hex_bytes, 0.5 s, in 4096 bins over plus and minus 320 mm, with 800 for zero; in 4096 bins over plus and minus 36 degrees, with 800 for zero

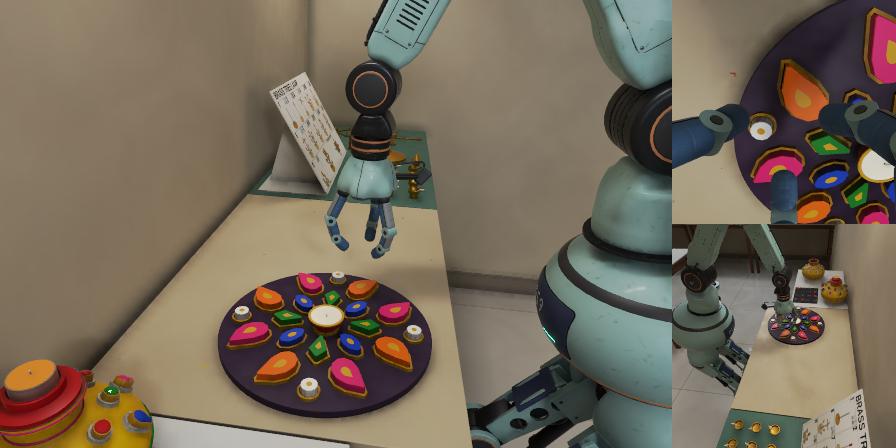R 56 346 670, -1 100 0, -39 -1 -92, 48, tips 0 -32 146, 28 16 147, -28 16 146. Base. Camera 1209, 1 43 91, 100 -3 0

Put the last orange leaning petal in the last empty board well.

76E5FA75E800800800A8A800800800800800800800800800800800800
